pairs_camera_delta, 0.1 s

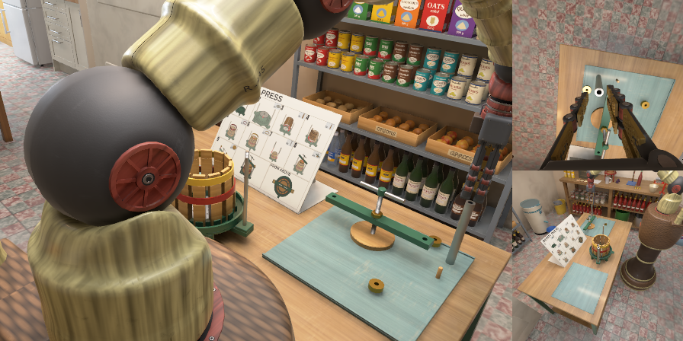R 484 38 922, -4 87 49, -52 40 -76, 37. Base. Camera 678, 4 -87 -48

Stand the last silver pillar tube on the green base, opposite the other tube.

position x=+0 y=+6 z=+3 | base forward=+0 left=+0 turn_left=+0.0
